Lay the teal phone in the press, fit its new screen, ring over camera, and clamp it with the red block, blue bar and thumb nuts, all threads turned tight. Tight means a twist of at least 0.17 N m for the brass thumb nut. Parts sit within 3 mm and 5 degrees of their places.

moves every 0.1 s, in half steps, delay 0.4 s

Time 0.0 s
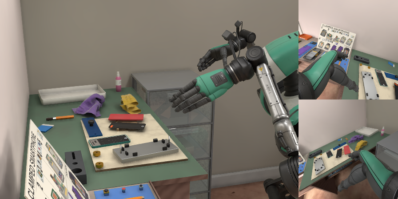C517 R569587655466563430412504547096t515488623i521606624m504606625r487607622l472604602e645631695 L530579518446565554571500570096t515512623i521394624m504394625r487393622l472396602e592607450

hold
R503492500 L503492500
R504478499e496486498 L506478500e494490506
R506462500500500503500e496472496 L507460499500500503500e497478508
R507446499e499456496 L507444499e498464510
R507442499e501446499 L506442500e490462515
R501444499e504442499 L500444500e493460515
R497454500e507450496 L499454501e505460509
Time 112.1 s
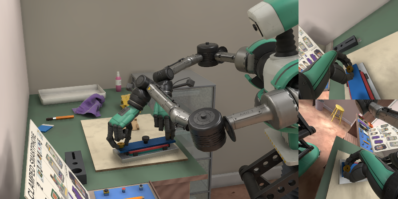C517 R519633577503600501491501400020t515529624i524563626m506565625r490540565l479539559e566577668 L476633556503600500590497543021t515473624i524437625m506437625r490460565l479461559e542598495

R500498500501578501500r500500497l500500498 L500498500503576500500r499500497l500500498
R499498501501560501500 L499498499503558500500l500500498
R499498501501534501500r500501497l500501498 L499498499503534500500t500481494r500499497l500500498
Rt502516495i498492498m500491497l500501498
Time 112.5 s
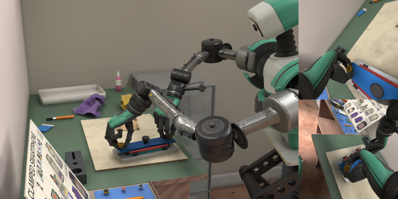C517 R519633577503600501428503431018t515531624i524563625m506565625r490540561l479540556e569573670 L476633556502600500596498472018t516471624i524438625m506438624r491460561l479460555e546598478

Rt501514496i498493498m500492497l500501498 L500498500r500499498l500499498
Rt501516495i498492497m500491496r499501499l500501498
Rt502519494i498490497m499490496
R500498500501516499500r499502499 L500498500500514500500t499481494r499499499l500499499
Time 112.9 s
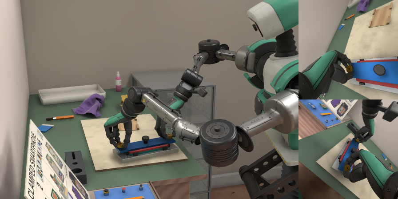C517 R519633577502600500408502460018t515531624i525563625m506564625r491540558l479541553e567574668 L476633556502600500581499441018t515471624i524438625m506438625r490459558l479460553e546599476

R500498500501538499500e476492478 L500498500500538500500e499492499
R500498500503562497500t501516495i498491497m500491496 L500500500503564500500
R500498500504582499500t501512496i498493498m500493497 L499500499503584500500
R500498500504596499500e437502425 L499500499504596499500
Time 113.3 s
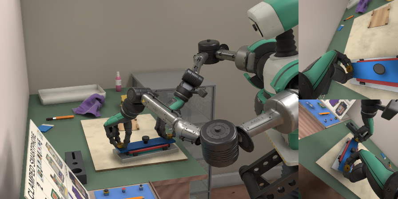C517 R519633577502600500408502461018t515530624i524563625m506564625r490542556l478542551e566574667 L476633556502600500580499440018t515471624i524438625m506438625r490459556l478459551e546599476

R501498501504600502500i499493498m500493497 L499498499503600500500
R501498501504590502500t501515495i499492497m500492496e449504424 L499498499504590502500
R501498501504576499500t501517494i499491497m500491496e462490434 L499500499504576502500
R503498503504550499500t501519494i498489497m500490496 L500498500503550500500
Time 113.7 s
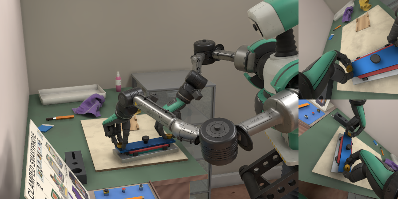C517 R519633577503600500400503507019t515530624i524563625m506565625r490543556l478542551e556574657 L476633556502600500545499410018t514471624i524438625m506438625r490458556l478458551e545597480

R503496503503524500500t500517495i498490497m500491497e491486479 L500498500500524500500
Rt501519494i498489497m500490497
R503498503m500490496
hold
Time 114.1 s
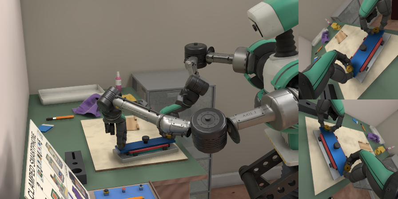C517 R519633577503600500421502561018t516531624i524563625m506565625r490543556l478542551e548573644 L476633556502600501488502401018t515471624i524438625m506437625r490458556l478458551e540593493

R501498501500500500500
hold
hold
hold
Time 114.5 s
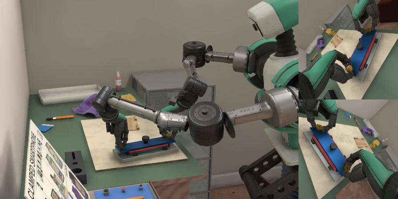C517 R519633577503600501425501566018t516531624i524563625m507565625r490543556l478542551e548572643 L476633556502600501482501402018t514470624i524438626m506437625r490458556l478458551e540592495

R501498501499496499500t500515495i498492497m499492497 L500498500500498500500t499485495i498509497m500507497r500499500
R503498503499488499500t500506499i499497499m500497499e505480509 L500498500500492500500t500494499i499503499m500503499
R503498503499466499500t500499500i500501500m500501500e515466524 L500500500499470499500t500501500i500499500m500499500r500501500
R503498503499442499500t500499500i500501500 L500500500497444500500t500501500i500499500m500499500r500501500
R503498503497416497500t499499500i500501500m500502500 L500500500496416498500t500501500i500498500m500498500
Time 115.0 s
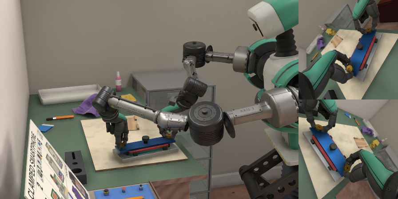C517 R519633577502600501425501566018t516530624i524563625m506565625r490543556l478542551e548572643 L476633556502600501482501402018t514471624i524438626m506437625r490458556l478458551e540592494

R501500501494396497500t499498500i500502500m500502500 L500500500496398498500t500502500i500498500m500498500
R501500501493388498500t499497500i500503500m500504500 L500500500497390500500t500504500i500496500m500497500
R501500501494388500500m500502500 L501498501497390500500
R501500501494392500500r500499502l500499501 L503498503497394500500t500501500i500497500m500498500r500500503l500501501
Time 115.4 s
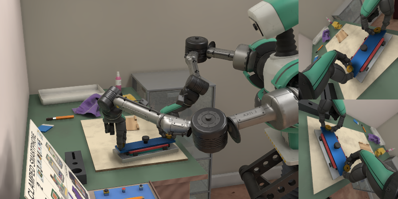C517 R519633577503600501410502543022t517528624i524566626m506566626r490543556l478542551e550568647 L476633556502600500509500400022t515472624i525436626m506435625r490458556l478458551e542595488

R503500500494396500500i500502500e550502544 L500498503497398500500l500500502
R500500500493402498500l500500501 L499500501497404500500i499499500m500499500r500501503l500501503
R500498500493406501500m500501500 L497500500496408498500r500501506l501503504e482492542
R497500500493410501500l501500501 L500500500496410498500r500501505l501502505
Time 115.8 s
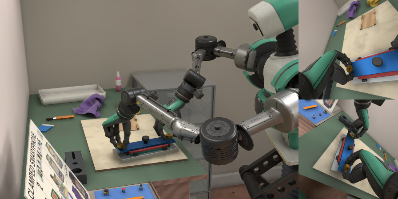C517 R519633577504600502408505462028t516526624i524569626m506569626r490542556l478542551e565569666 L476633556503600500580498440029t514476624i525431626m506432625r490458556l478458551e546597476

R497498500494412500500 L500498500496410498500l500500503
R499498499494412500500i500499500e478542483 L500498500496410498500r500500502l500499503
R501498499494414500500t499505500i499494500m500495500r500498508l501498507 L500500500496414498500t500496501i500506500m500505500r500500503l501500503
R503500500496422498500 L500500500494420497500
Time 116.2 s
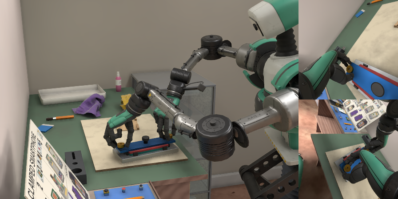C517 R519633577504600502444504417029t516525624i524570625m506569625r490542558l478541552e569569670 L476633556503600500600497493029t515475624i524431626m506431625r490460562l478461555e544597481

R501500499497454500500t499505500i500494500m500495500 Lt501495500i500507500m500505500
R500500500500502500500t500501500i500499500m500499500 L501500499499502499500t501497499i500502499m500501499
R500500500503548500500t500509498i500497499m500497499r500501499 L501500499500548500500t502491497i499504498m500503498r500500498l500500499
R500500500504576502500t501517495i499493498m500493497r500500497l500500497 L501500499503576500500t502484495i499506497m500506497r500500497l500500497e507502427
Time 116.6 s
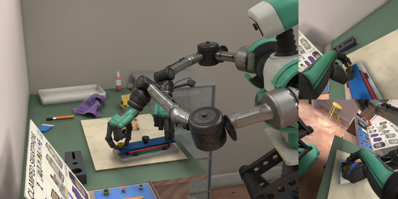C517 R519633577504600501507501400022t515528625i523565626m506566625r490540564l479539558e564577665 L475633556503600501583497556024t514474625i524435626m506435625r490460566l479461560e541596498

R500500500504588502500t502522493i498490497m499489496l501500497 L501500499503588500500t501479493i499509497m500508497
R500500500501592501500t502520493r500500497 L500498500503592500500t501479493r500500497l501500497
R500500500503592500500t502520493i498490497m499488495r500500497l501501497 L499498499503594500500i499509497r500500497
R499500501503592500500t501520493 L499498499506594500500m500508497l501499498
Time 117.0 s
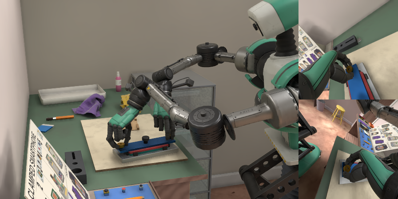C517 R519633577504600501485502401019t515530624i524563625m507565625r490540565l479539559e567576668 L476633556503600500593497537019t515472624i523437625m506437624r490460565l479461559e542596493

R499498501504586502500r500500497l500500498e485490487 L499498499506586500500t500480494r500500497l500500498e514496454
R499498501504572502500r500501497l500500498 L499498499506572500500l500500498
R499498501501550501500 L499498499503550500500
R499498501500524500500t500516494i499491497m500489496r500501498l500501498 Lr500499497l500499498
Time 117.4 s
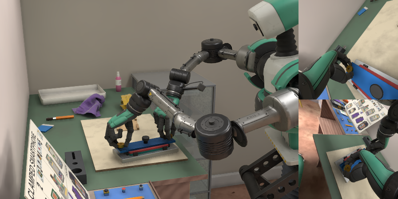C517 R519633577504600501429503429018t516531624i523563625m506565625r490540561l479540555e570573671 L476633556503600499597497474018t515471624i524438625m506437624r490460561l479460555e545597480

Rt499514496i499492498m500491497r500501498 L497498500
Rt500517494i499491497m500490496
Rt500519494i498490497m500489496r500501499l500501499 Lr500499499l500499499
R500498503501504499500t500520493m500488495r500501499 L497498500500504500500
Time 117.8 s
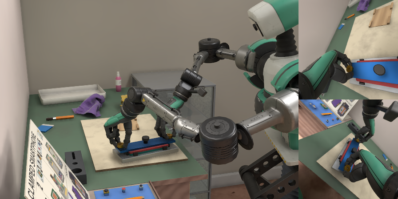C517 R519633577503600500408503460018t516531624i524563625m506565625r490541558l479540553e567573668 L476633556502600500581498441018t515470624i524438625m507437624r490460559l479460553e546597476

R501498501503524500500l500501499 L499498499503524500500
R501500501503546500500r499502499 L499498499503548500500t499480493r499499499l500499499
R501500499504572499500e453494454 L499498499503574500500
R501498499504590499500 L497498500503590500500
R503498500506598497500e435496421 L497498500504598499500
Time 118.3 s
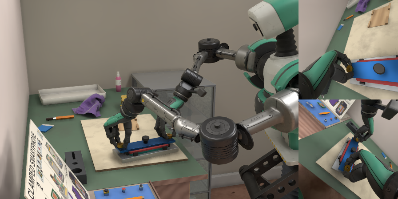C517 R518633577503600500407503462018t516531624i524563625m506565625r490542556l478541551e566573667 L476633556502600500579498439018t515471624i524438625m507437624r490458557l478459552e546597476

R503500500504598499500 L497498500504598499500
R504498502506584500500e454500425 L497498500506586500500
R504498502504566499500e467484437 L499498501506568500500
R504498502503540497500 L500498500503540500500t497482494i498511497r500499500
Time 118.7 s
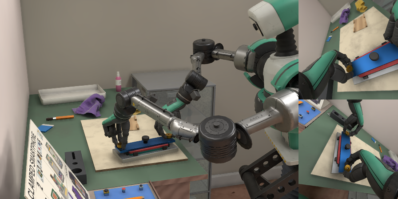C517 R518633577503600500400503505018t515531624i523563625m506565625r490543556l478542551e558572660 L476633556502600500546498411018t515470624i524437625m507437624r490458556l478458551e545596478

R506498500503516497500
L501498501500504500500
L500498500500502500500t495482494
hold
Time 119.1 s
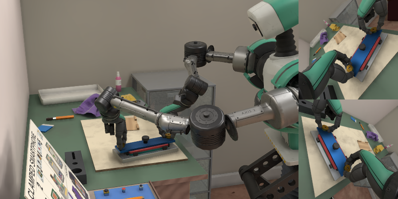C517 R518633577503600500420502559018t515531624i524563625m506566625r490543556l478542551e549572646 L475633556503600501490501401018t517470624i525436625m507437624r489458556l478458551e541593492

hold
hold
R501498501500500500500
hold
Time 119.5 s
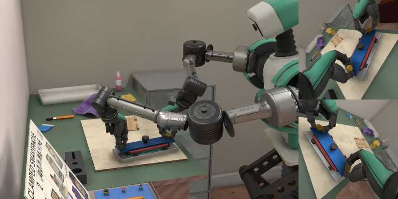C517 R518633577503600501424502565018t514531624i524563625m506566625r490543556l478542551e548571643 L475633556503600501483501402018t517470624i525436625m507437624r490457556l478458551e540592495

Rt503519494
Lt494482494
R500500500500500500500 L500500500500500500500
hold
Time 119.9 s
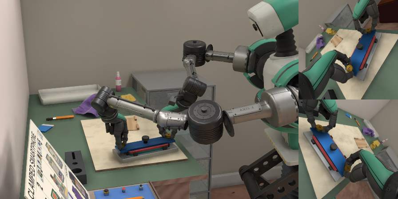C517 R518633577502600501424501565018t514531624i524563625m506565625r490543556l478542551e548571643 L475633556503600501483501402018t516470624i525436625m507437625r490457556l478458551e540592495

hold
Rt504521493
R503498500t503515496i499493498m500491497 L500498500500500500500t497487496i498507498m500506498
R504498502500494497500t501504499i500498499m500497499 L500498500500496500500t499496499i499502499m500502499
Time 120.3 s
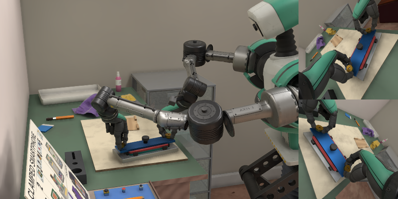C517 R518633577501600501424501565018t514530624i523562625m506565625r490543556l478542551e548571643 L476633556503600500483501401018t515470624i525437625m507436625r490457556l478458551e540592495

R507498502499486496500t500499500i500501500m500501500 L499498501500486500500t500501500i500499500m500499500
R506500500499464496500t500499500m500501500 L499498501500464500500t500501500i500499500m500499500
R504500502497442497500t499498500i499501500m500501500 L500498500497440500500t499502500i500498500m500498500
R503500503497416497500t499497500i499501500m500502500e545490573 L500498500497416500500t499502500i500498500m500498500
R501500501494398497500t499495500i499503500m500504500 L501500501494400500500t499503500i500497500m500497500
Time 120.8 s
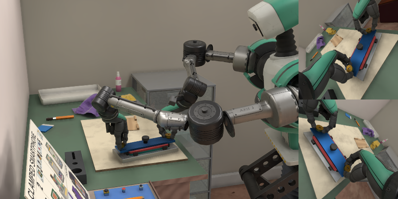C517 R518633577503600501422502563020t514530624i524563625m506566626r490543556l478542551e548571644 L476633556503600500485501401020t515471624i524436625m507436625r490457556l478458551e540592494

R503500500493390498500t500497500m500503500 L501498501497392500500t500502500m500498500
R501500501493390498500m500500499e569502575 L503500503497392500500i500498500r500501502l500501502
R501500501494394500500 L501498501497396500500t500501500m500499500r500503504l500501503
R499500501494398500500e544492538 L500498500494400500500i499500500r500502506l500501504
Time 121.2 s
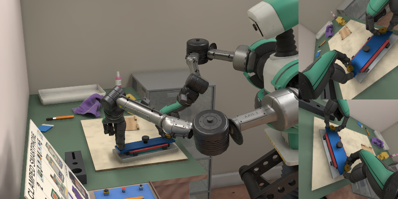C517 R518633577504600501403504523025t514527624i523566626m506569626r490543556l478542551e556570657 L475633556503600500531499405025t515473624i525433625m507433625r490457556l478458551e544596480

R499500501494404500500i501501499 L499498501494406500500i499500500r500501505
R499500501492410500500 L499498501496410501500r500500504l501502504e483490546
R499500499492412500500i501500500 L499500501497412500500
R497498500494410500500 L500498500494410500500r500500502l501501503
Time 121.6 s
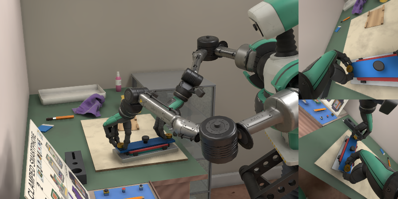C517 R519633578505600502413505451029t514525624i523568626m506570625r490543556l478542551e568569669 L476633556503600500587497450028t515475624i525431625m507431625r490459559l478459553e545596477

R499500499496408498500t501501500i500501500r500497507l501498506 L501502501494408497500i500501500r500500502l501500503
R500498500494414500500t501505500i500495500m500496500r500497511l501497509 L500500500494414500500t500496500i500505500m500504500r500500502
R500500500494424500500i500496500 L500500500496424498500e490488576
R500498500497464500500t501505500i500496500m500496500 L503498500497464500500t500499500i500505500m500504500
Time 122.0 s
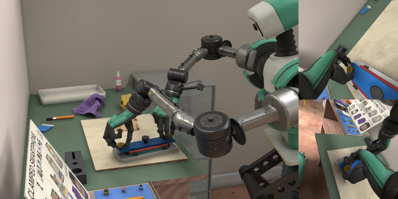C517 R519633578504600501459503409029t514525624i524569625m506569625r490543556l478542551e568571669 L475633556503600500599497510029t514475624i524431625m507431625r490460564l478461557e542595487

R500498497500514500500t500499500i500495500m500496500 L501498501499512499500t501501500i500504500m500504500
R500500500504556502500m500496500 L500500497501556499500t502497500i500501500m499500500
R500500500504580502500t500507498i499499499m500498499r500500499 L501500499504580499500t502488498i499504499m499503499r500500498l500500498
R500500500504588502500t501515496i499496498m499495498r500500497l500500498 L501500499504590499500t502481495i499507497m499506497r500500497
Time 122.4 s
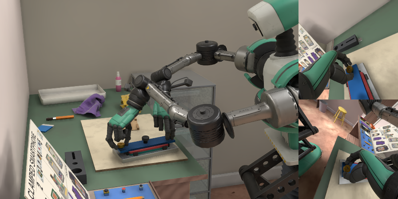C517 R519633578504600501514500401023t515528625i524565625m506566625r490540566l479539559e563576664 L475633556504600500579497561023t513474624i524436625m507435625r490460566l479461560e540594500

R499500501503590500500t502521493i498493497m499491496l501500497e524470516 L500500500504590499500t501479493i499510496m500508496l501500497e516500427
R499498501503582500500t502521494i499491498m499490496r500500497 L499498499506582500500t500479493i498512496m500509496r500500497
R499500501503570500500i498491497m500489496r500500497l501501497 L499498499506568500500m500509497r500500497l501500497
R499498501503546500500t502519494 L499498499503546500500t499480493
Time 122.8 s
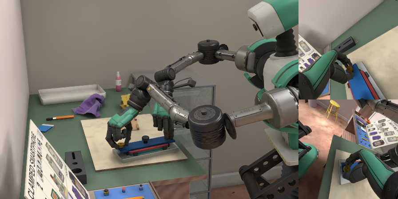C517 R519633578504600501474502403021t515528624i524563625m507565625r490540566l479539560e569572669 L476633556504600499597496526020t517472624i523437626m506436625r490460565l479461559e542595488

R499498501501522501500r500500497l501500498 Lt498480493r500500497l500500498
Rr500501497l500500498 L500498500500506500500i499512496m500508497l500500498
hold
Rr500501497l500501498 Lt496480493r500499497l500499498
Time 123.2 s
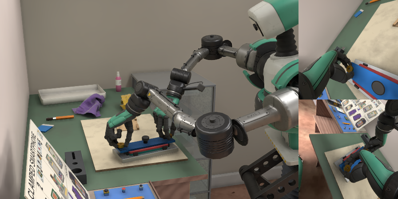C517 R519633578504600501432504427018t515531624i524562625m506565625r490540562l479539556e570569670 L476633556503600499597496478018t518471624i523437625m506438624r490460562l479461556e544595480

hold
hold
Rt504519493m499489495r500501498l500501499 Lr500499499l500499499
hold
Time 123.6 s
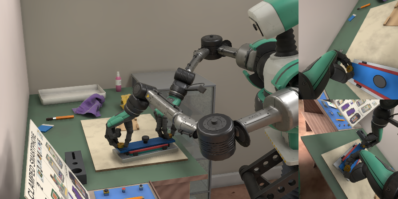C517 R518633578504600501425503434018t514530624i523562625m507565625r490541559l479540553e570569670 L476633556503600499595497469018t518471624i524437625m506438624r490460559l479460553e545595478

hold
R499498501500502500500 L499496501501504499500t495480493r500499499l500499499
R499498501501514499500 L499496501501514499500
R499498501501528499500 L500498500503524500500
R499498501503540500500 L500498500503536500500
R499498501503550500500e479492481 L501498499503544500500
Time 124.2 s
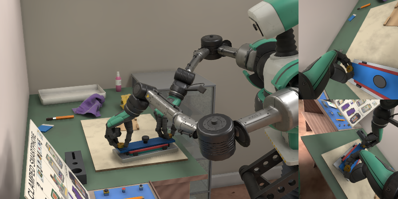C517 R518633578504600501425503434018t514530624i523562625m506565625r490542556l478541551e570569670 L476633556503600499595497469018t518471624i524437625m506438624r490458557l478459551e545595478

R499498501503556500500t507519494i499492498r500501500 L500498500503550500500
R499498501504556499500 L500498500503550500500t493480493r499499500
R501498501504548499500 L501498499503544500500
R501498501503538500500 L500498500501534499500
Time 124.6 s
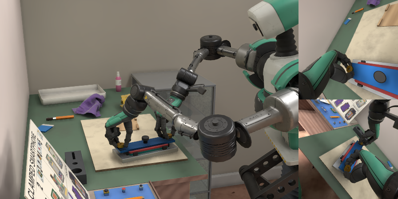C517 R518633578504600501413504450018t513530624i523562624m506565625r490542556l478541551e567569668 L476633556504600500588497452018t518471624i524438625m506438625r490458556l478458551e545596477

R501498501503522500500 L500498500500520500500
hold
R501498501500502500500 Lt491480493
hold
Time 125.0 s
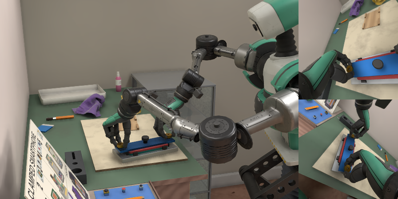C517 R518633578505600501401505484018t513531624i524562625m506565625r490543556l478541551e562568663 L476633556503600500568498427018t518471624i524438625m506438624r490457556l478458551e546596477

hold
R501498501501516499500 L500498497501514499500
R501498501503532500500e478490474 L501498499501528499500e497494506
R501498501504550499500 L500498500503542500500
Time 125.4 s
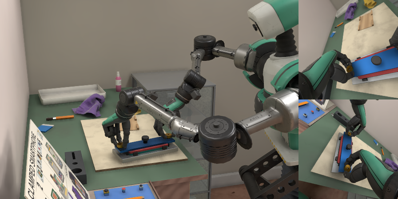C517 R518633578504600501401504490018t513530624i524562625m506565625r490543556l478541551e561569662 L476633556503600500564498424018t518471624i524438625m506438624r490457556l478458551e545596477

R501498501504558499500 L500498500503548500500
R501498501504554499500t507519494i498492497 L501498501503546500500
R501498501503544500500 L503496500501536499500
R503498503503526500500t509520494 L503498500500522500500t491481493m501506497
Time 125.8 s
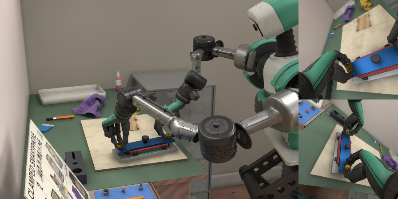C517 R518633577504600501400504504018t513531624i524562625m506565625r490543556l478541551e557567658 L475633556504600500555498417018t517471624i524437625m505438624r490457556l478458551e545596478

hold
hold
hold
R503498500500512500500t510520493m499488495e495494491
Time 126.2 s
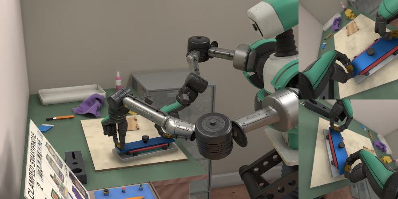C517 R518633577504600501407504537018t512530624i524561624m506565625r490543556l478541551e552568651 L475633556504600500530499405017t517470624i524436625m505439624r490457556l478458551e544596482

R503498500500522500500
R501498501501526499500
R501498501503526500500t511520493
hold
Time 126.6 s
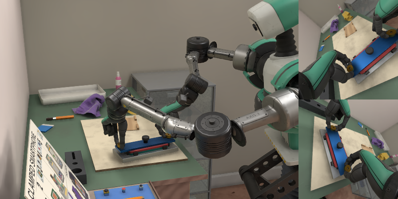C517 R518633578504600501408504539018t512530624i524561624m506565625r490543556l478541551e552568650 L475633556504600500529499404018t517470624i524436626m506438624r490457556l478458551e544596482

R501498501501508499500
hold
hold
R500498500500500500500
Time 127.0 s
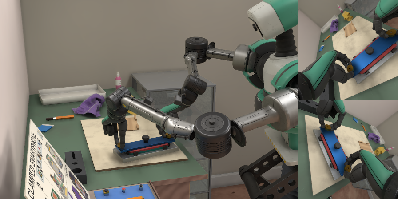C517 R518633577504600501416503554017t515531624i524560624m506566625r490543556l478541551e549569646 L476633556504600500529499404018t517470624i524436626m506438624r490457556l478458551e543596482

hold
hold
R501498501
R500498500
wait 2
